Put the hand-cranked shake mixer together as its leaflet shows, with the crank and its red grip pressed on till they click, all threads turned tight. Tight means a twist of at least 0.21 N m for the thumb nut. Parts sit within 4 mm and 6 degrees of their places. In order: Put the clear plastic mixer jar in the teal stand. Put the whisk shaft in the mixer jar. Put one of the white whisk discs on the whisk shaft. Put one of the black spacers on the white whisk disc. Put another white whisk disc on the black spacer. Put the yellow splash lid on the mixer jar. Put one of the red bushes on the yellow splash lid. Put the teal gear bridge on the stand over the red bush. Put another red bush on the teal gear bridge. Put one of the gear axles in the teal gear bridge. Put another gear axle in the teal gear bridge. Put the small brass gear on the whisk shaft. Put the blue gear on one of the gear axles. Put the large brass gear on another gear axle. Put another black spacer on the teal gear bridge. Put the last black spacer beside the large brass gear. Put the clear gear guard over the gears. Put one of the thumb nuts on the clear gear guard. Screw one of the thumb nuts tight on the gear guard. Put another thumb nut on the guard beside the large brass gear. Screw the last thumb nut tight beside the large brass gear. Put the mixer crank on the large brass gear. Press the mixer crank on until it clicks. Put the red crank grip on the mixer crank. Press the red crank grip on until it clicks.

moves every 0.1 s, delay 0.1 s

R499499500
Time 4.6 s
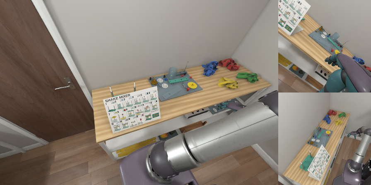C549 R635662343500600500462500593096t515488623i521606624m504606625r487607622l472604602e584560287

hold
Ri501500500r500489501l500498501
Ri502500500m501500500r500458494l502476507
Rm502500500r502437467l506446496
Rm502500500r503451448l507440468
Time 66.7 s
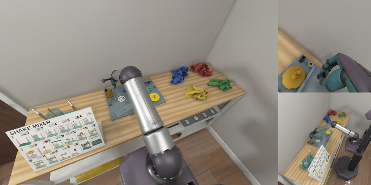C549 R437686432500600500454500589009t515534624i523558625m506558625r490543556l478542551e487583344

R454467460500492500500
R450469457500492500500
R448472455500492500500
R447474455500492500500
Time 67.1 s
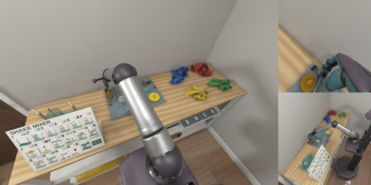C549 R422676420500600500446500584009t515534624i523558625m506558625r490543556l478542551e481575336

R446476454500492500500
R446477454500492500500
R446478453499491501500
R446478453499491501500
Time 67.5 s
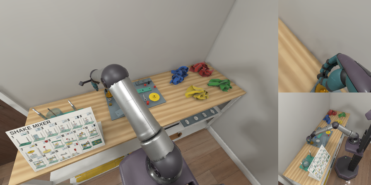C549 R405669405500600500439500579009t515534624i523558625m506558625r490543556l478542551e473571328

R446478454499492501500
R445479453500492500500
R445480453500492500500
R445481453500492500500
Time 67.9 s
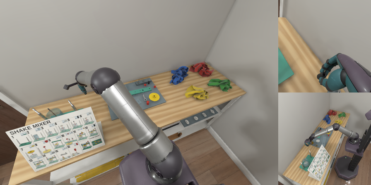C549 R387662391499600500432500574009t515534624i523558625m506558625r490543556l478542551e467569320

R445481453500492501500
R445481453500492501500
R445481453500492501500
R446481453500491500500
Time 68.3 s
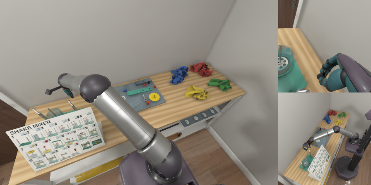C549 R370657377499600499426500567009t515534624i523558625m506558625r490543556l478542551e460571313

R446480453500491500500
R448481455500492500500
R455483461500493501500
R465486468500495501500
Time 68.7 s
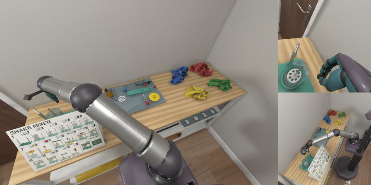C549 R353651363499600499420500560009t515534624i523558625m506558625r490543556l478542551e453577308

R479490480
R490494489
hold
hold
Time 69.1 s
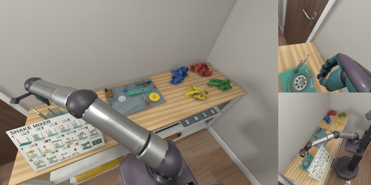C549 R347649358499600499419500558009t515534624i523558625m506558625r490543556l478542551e451580306

hold
hold
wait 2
R502498499t500510497m500493497
hold
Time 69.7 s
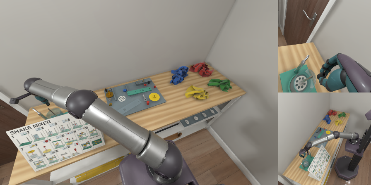C549 R347649358499600499419499558009t515534624i523558625m506558625r490543556l478542551e451580306

hold
R500500494500500499500
R498503489
R497506486500499498500
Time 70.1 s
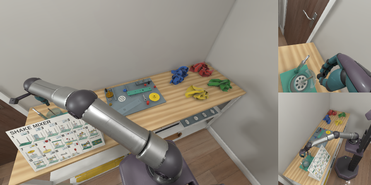C549 R347649356499600499419500558009t515534624i523558625m507558625r490543556l478542551e450580305

R498507488
R499507492500500499500
R501507496
R501509497
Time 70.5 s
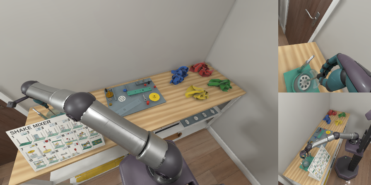C549 R346652354501600499419501558009t515534624i523558625m507558625r490543556l478542551e449582304

R502511499
R502517499
R502523499
R502532499
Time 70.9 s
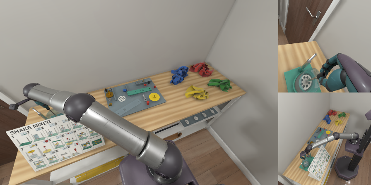C549 R346657354501600499419501558009t515534624i523558625m507558625r490543556l478542551e448583304

R501539499
R502542499
R502541500
R502536500
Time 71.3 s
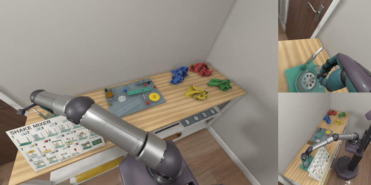C549 R346670353501600499419501558009t515534624i523558625m507558625r490543556l478542551e446589305

R502530500
R502519499
hold
R502503499
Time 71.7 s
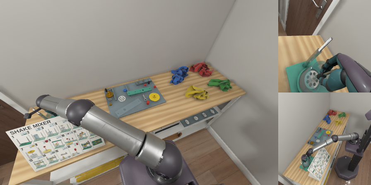C549 R346677353501600499419501558009t515534624i523558625m507558625r490543556l478542551e445593305

hold
hold
Rm499492496
Rt500508498i500497499m499494497
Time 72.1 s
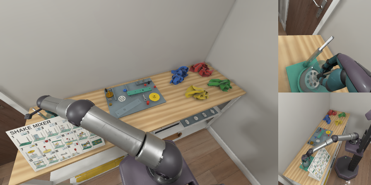C549 R346678354501600499419501558009t515534624i523558625m507558625r490543556l478542551e445593305

R501498499t500503499i500499499m500498499
R501497499t500499500i500501500m501501500
R501496499t500497500i500503500m501504500
R502494499t500497500i500504500m500504500
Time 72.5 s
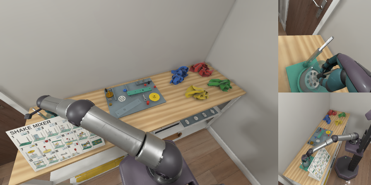C549 R346677353501600499419501558013t515532624i524560625m507560625r490543556l478542551e445593305

R502482499
R502467499m500502500r500499502l500499502
R501449499r500499504l500499503
R503435500t501496500i500505500m500505500l501498506
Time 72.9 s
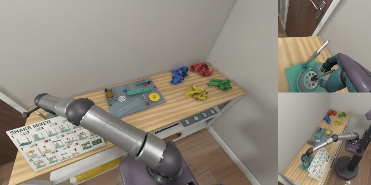C549 R346670353501600499419501558018t514530624i524563625m507563625r490542558l478541553e446588304

R508429503500502500500r500499506l500499504
R517430507500504500500l500500503
R533442515500506500500r500499504l500500502
R549457523500506500500e528453497
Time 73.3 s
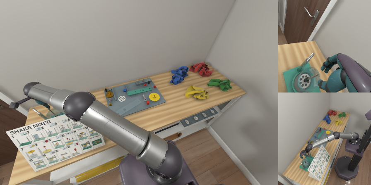C549 R350649356500600499421501561026t515526624i524568625m507568625r490541564l478540557e452577303

R561474529500507500500r500500502e532454499
R567488532500507500500r500500501l500500501
R569499533500508500500
R570507533500508500500
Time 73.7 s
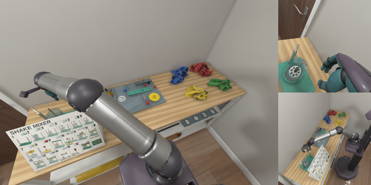C549 R369643365500600499426500567026t515526624i524568625m507568625r490540566l478540559e462562304

R569512533500508500500l501499501
R569516533500508500500
R568519532500507499500
R568522532500508499500
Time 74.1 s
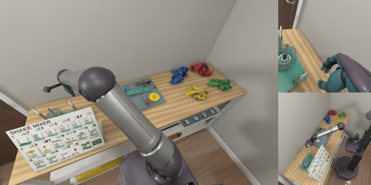C549 R390648376500600499432500573026t515526624i524568625m507568625r490540566l479539560e471556307

R567524531500508500500
R566526531500508500500
R565527531500507500500
R565529531500507500500
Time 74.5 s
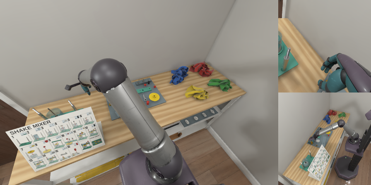C549 R410656386500600499438501578026t515526624i524568625m507568625r490540566l479539560e478553312

R564532530500508500500
R563534529500508500500
R562536529501508500500
R561537529501507500500
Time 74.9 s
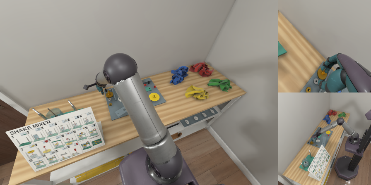C549 R429666396500600499445501583026t515526624i524568625m507568625r490540566l479539560e485555321

R560540528501507500500
R558543527500508500500
R554547525500508500500
R548550523500508500500
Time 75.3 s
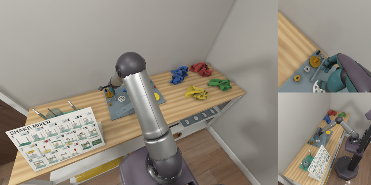C549 R447680405500600500452501588026t515526624i524568625m507568625r490540566l479539560e492561332

R537547517500506500500
R525541511501505500500
R514527505
R507515502
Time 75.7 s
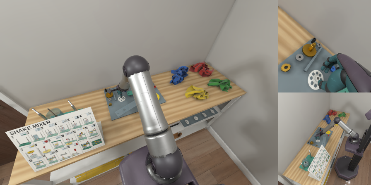C549 R456693409500600500457500590026t515526624i524568625m507568625r490540566l479539560e494570340

hold
hold
hold
hold
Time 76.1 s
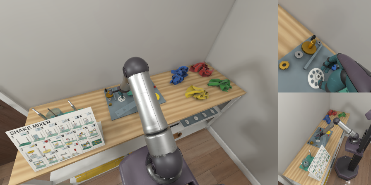C549 R457695410500600500458500591026t515526624i524568625m507568625r490540566l479539560e494571340

hold
hold
hold
R500499499
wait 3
R501506500
R501512500500501501500
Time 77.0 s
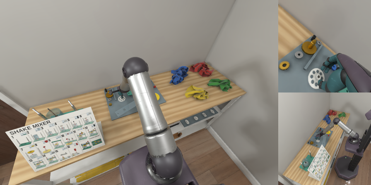C549 R457695410500600500458500591026t515526624i524568625m507568625r490540566l479539560e493571341

R501517500
R500517500
R501514499
R501509499500500500500t500505500i500497500m499495500
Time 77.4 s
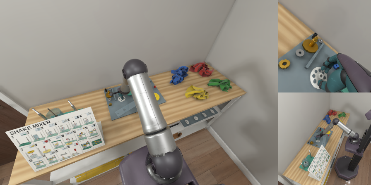C549 R456700410500600500458500591026t515526624i524568625m507568625r490540566l479539560e493575343

R501505499
R501503499t500505500i500497500m500495500
Rt500504500i500497500m500495500
Rt500504500i500497500m500495500
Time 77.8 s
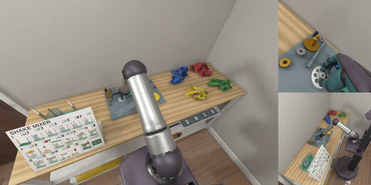C549 R457702410500600500458500591016t515532624i524564625m506561625r490540566l479539560e492576343

Rt500504500i500497500m500495500
Rt499500500i500496501m500500499
Rm500501500
Ri500495500
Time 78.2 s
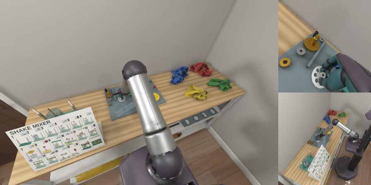C549 R457702410500600500458500591013t515532625i524560626m506560625r490540566l479539560e492576343

Ri500493500
Rt500505499i499497499m500498499
R501499500t501510497i499497498m500496498r500500498l500500498
R501498500r500500497
